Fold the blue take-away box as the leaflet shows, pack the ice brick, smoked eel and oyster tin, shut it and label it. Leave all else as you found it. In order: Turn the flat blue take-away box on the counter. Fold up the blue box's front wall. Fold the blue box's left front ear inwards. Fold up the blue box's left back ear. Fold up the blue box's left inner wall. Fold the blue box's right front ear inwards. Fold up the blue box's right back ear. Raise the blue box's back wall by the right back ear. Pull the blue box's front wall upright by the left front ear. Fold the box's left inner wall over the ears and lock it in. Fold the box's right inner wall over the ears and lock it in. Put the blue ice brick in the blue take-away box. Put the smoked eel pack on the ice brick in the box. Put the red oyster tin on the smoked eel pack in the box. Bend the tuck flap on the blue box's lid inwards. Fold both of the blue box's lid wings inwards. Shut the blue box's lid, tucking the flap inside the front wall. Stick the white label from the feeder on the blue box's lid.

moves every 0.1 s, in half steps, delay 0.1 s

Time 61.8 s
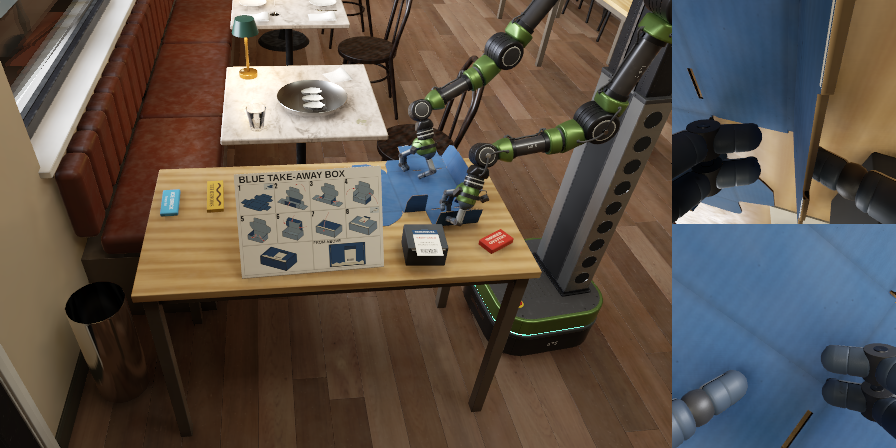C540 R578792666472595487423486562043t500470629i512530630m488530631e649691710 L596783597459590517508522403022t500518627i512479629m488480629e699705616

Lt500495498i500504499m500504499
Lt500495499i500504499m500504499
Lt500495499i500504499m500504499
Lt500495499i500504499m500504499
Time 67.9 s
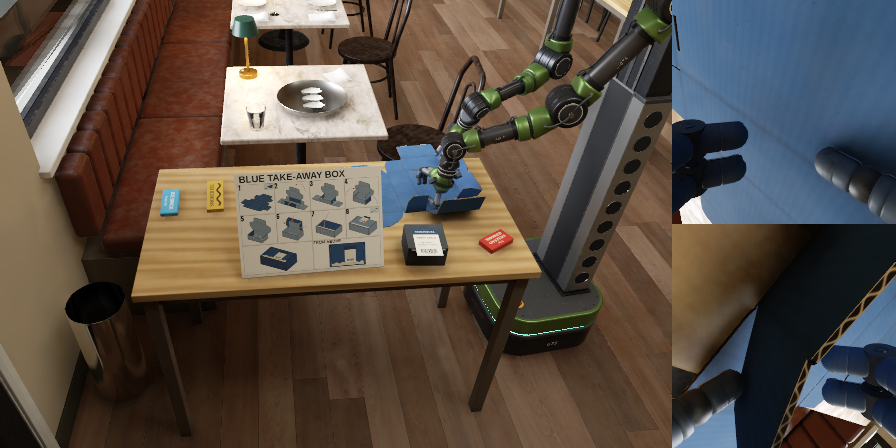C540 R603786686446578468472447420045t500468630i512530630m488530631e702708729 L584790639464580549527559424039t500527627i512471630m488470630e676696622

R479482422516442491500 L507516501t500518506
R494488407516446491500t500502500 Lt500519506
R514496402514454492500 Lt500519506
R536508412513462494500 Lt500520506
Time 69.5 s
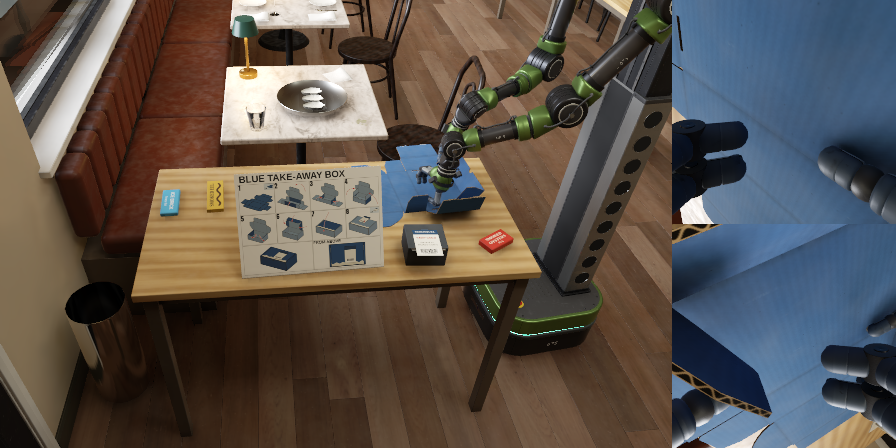C540 R602779670464584460505459409044t500469629i512530630m488530631e692708723 L584789639464580548527558424041t500529629i512471630m488470630e676696622

R525460552516454526500
R527446556509464516500 Lt500524505
R525434557501478506500
R518444542
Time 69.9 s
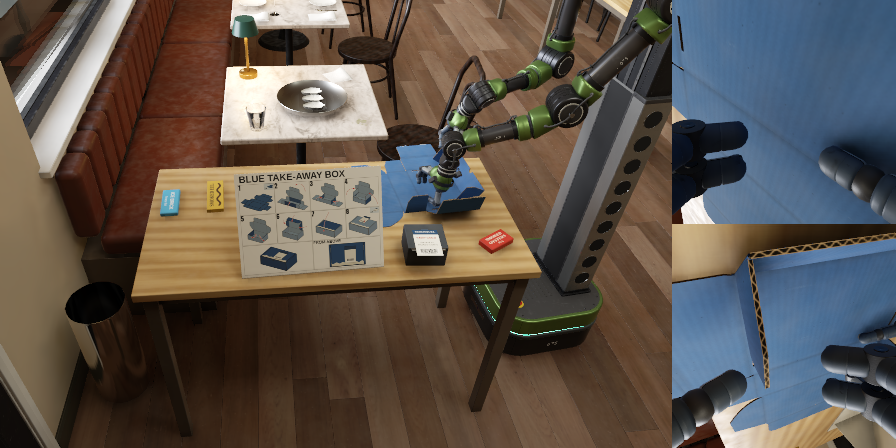C540 R606771680463583458531468410044t500469629i512530630m488530631e704708731 L584789639464580549527559424042t500530629i512471630m488470630e676696622

hold
hold
Lt500524504
hold
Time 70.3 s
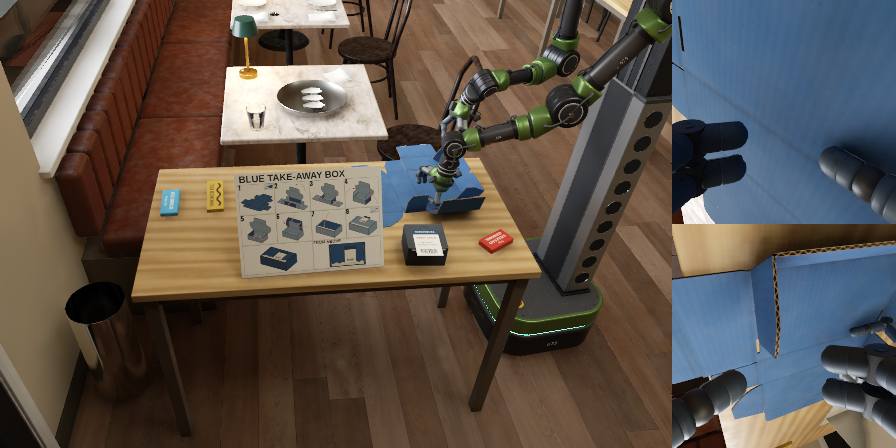C540 R608766684464582455533466412044t500469629i512530630m488530631e710708733 L584789639464580549527559424042t500530629i512471630m488470630e676696622

hold
Lt500525504
hold
R494502496
Lt500524505
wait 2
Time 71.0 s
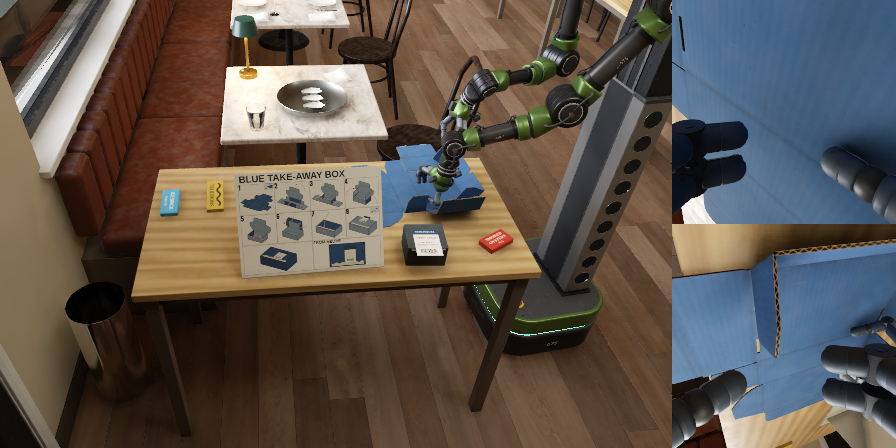C540 R608766684464582455533466412044t500469629i512530630m488530631e709708733 L584789639464580549527559424043t500531629i512471630m488470630e676696622

hold
R460522502498498495500 L512524497493514505500
R419542505495496489500 L515526500484528507500
R386556509494494485500 L518528501476540510500
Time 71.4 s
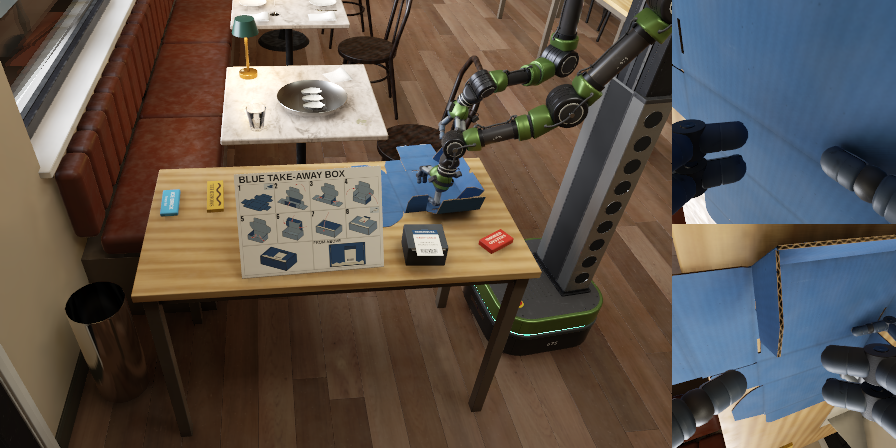C540 R605767684466582455533465412044t500469629i512530630m488530631e708708732 L584789639465580548523557421043t500531629i512471630m488470630e676696622

R375560509495494483500 L520530500474544511500
R376562511495494485500 L521530497473544512500
R376560511495494485500 L523532497473544512500t500524505
R376562511494496485500 L523532497473544512500
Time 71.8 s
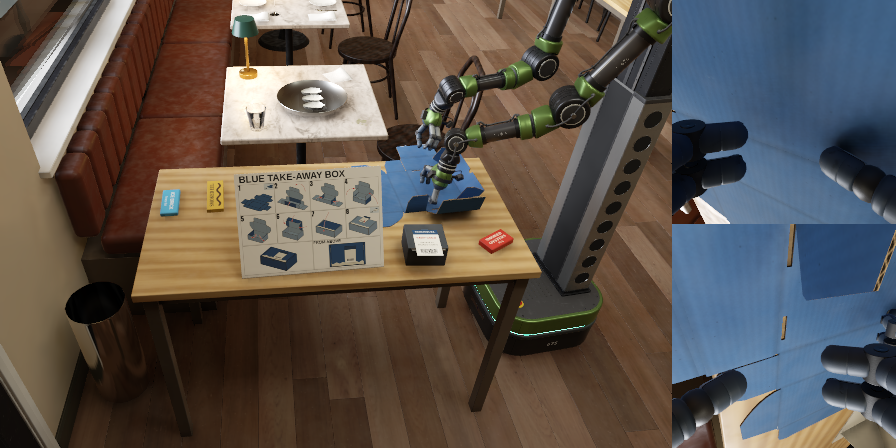C540 R585778686475583450533459415044t500469629i512530630m488530631e688708724 L586790640470586542500544410042t500530629i512471630m488470630e680698624

R381560508494496485500 L523532497474542509500
R418556503 L520530496483530505500
R459546496
R491532495
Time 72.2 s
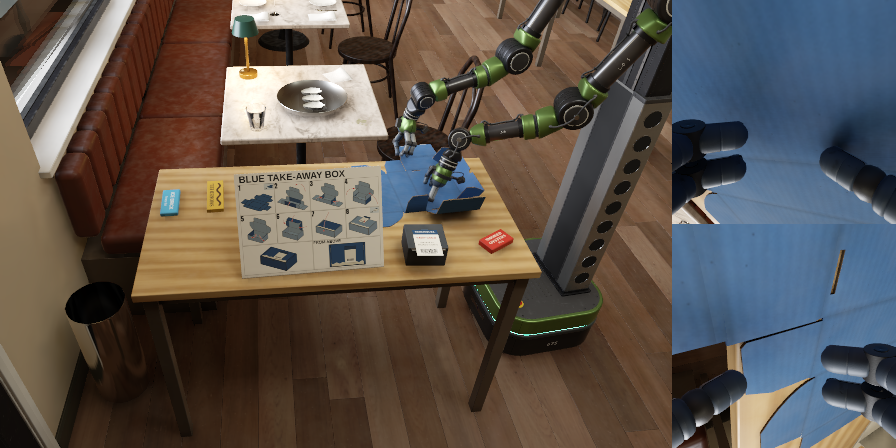C540 R568787688483583446532453418044t500469629i512530630m488530631e662700720 L587791641472590534479529407042t500530629i512471630m488470630e684700626

R501516493
R504504485 L512526493504502498500
R504500474
R506498469
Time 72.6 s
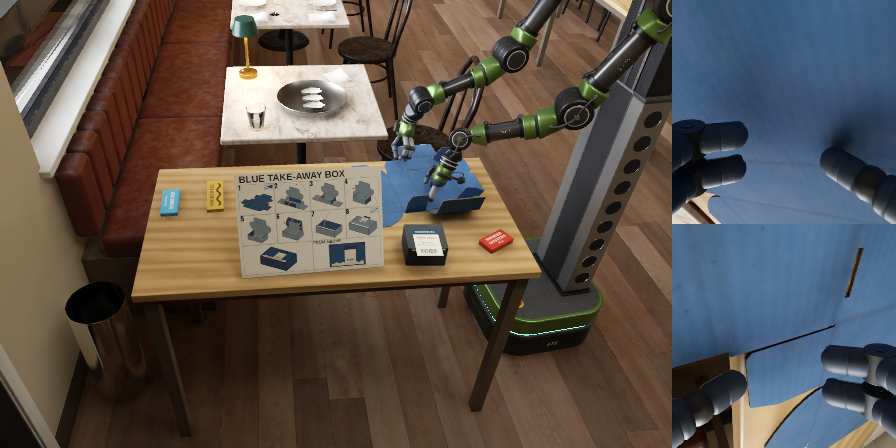C540 R567790686483583447531453417044t500469629i512530630m488530631e658698719 L588791641472590534477528407042t500530629i512471630m488470630e684700626

R505498472
R504494474503500501500
R503488477507502501500t500505500
R502478480509502500500
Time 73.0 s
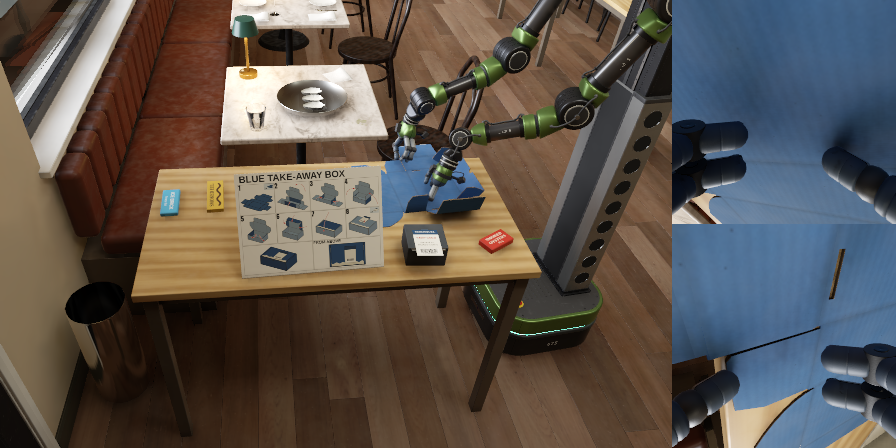C540 R568789683482584448531455416048t500464630i512530630m488530631e659699717 L588791641472590533477527407044t500532629i512471630m488470630e685700626

R503466481512504501500t500507499 Lt500521505
R503460477512504501500 Lt500520505
R505458472512504503500t500509498
R507458462512504501500t500509498 Lt500518505
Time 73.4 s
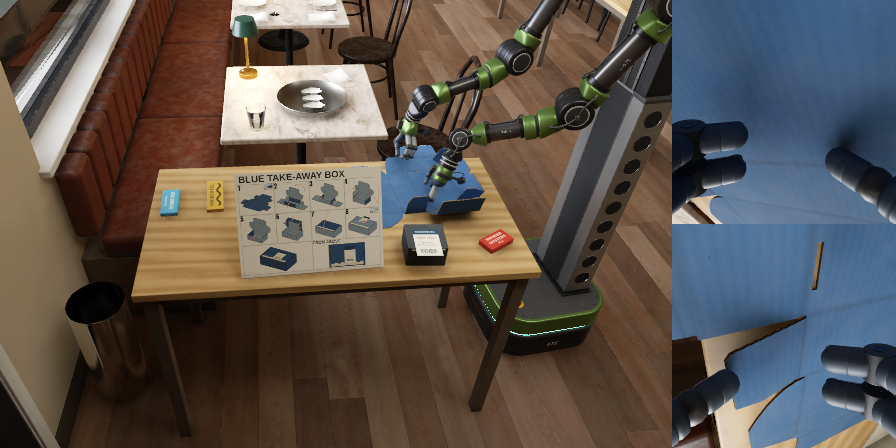C540 R568784681480587455530461413048t500465630i512530630m488530631e661699716 L588791640471590533477527407046t500533629i512471630m488470630e685700626

R508460453t500510498 Lt500517506
R512468442 Lt500516506
R515478434497498499500t500508499
R516492432490496498500 Lt500515506
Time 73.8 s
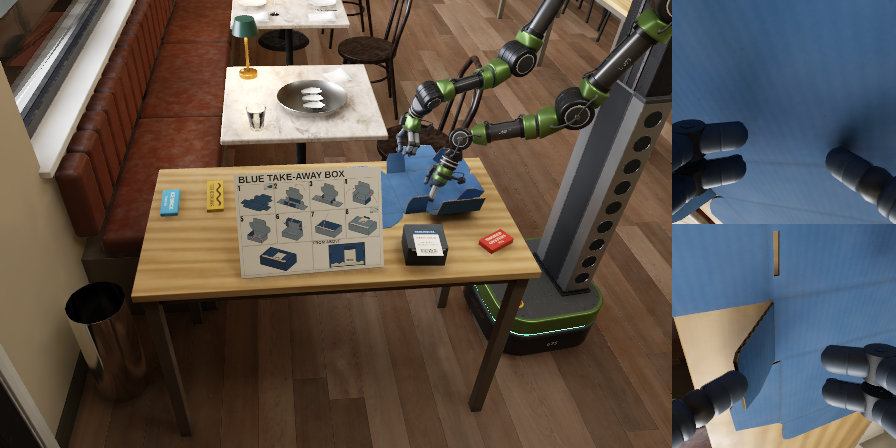C540 R569776675478589459529466410041t500472628i512530630m488530631e663700713 L588791640471590533477527407046t500533629i512471630m488470630e685700626

R517506434485496496500 Lt500514506
R515518439482496495500t500498503
R513528444480494494500t500494504
R512544449473490492500t500490505 Lt500515506
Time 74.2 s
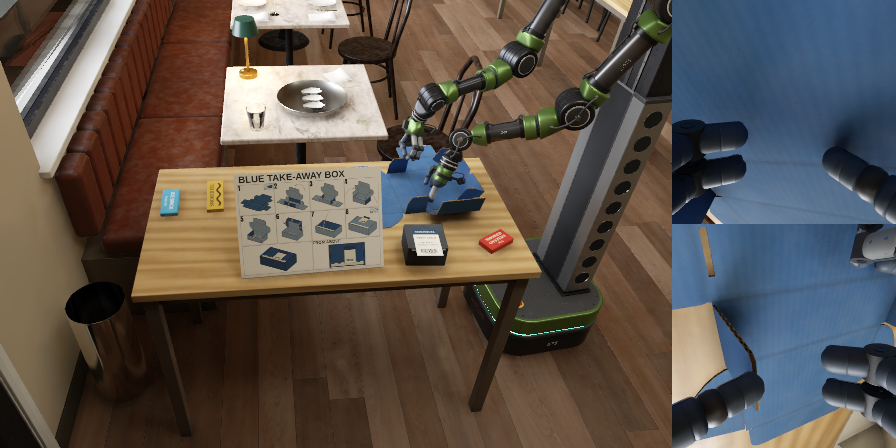C540 R571775664480586453531460414032t500481625i512530630m488530631e663699711 L588791640471590533477527407044t500532629i512471630m488470630e685700626

R513560455465488489500t500486506
R509568466464488492500t500486505
R505560476469492494500t500491502 Lt500515506
R505548487
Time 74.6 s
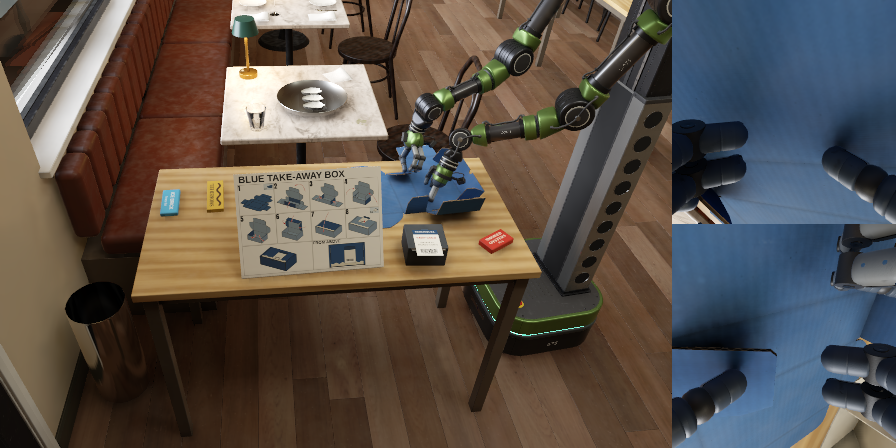C540 R573784656488577437534443425045t500468631i512530630m488530631e659697710 L588791640471590533477527407044t500531629i512471630m488470630e685700626

R503530497
R503492501507502501500t500497501 Lt500514506
R499460513520506502500
R491438545530510504500t500496502
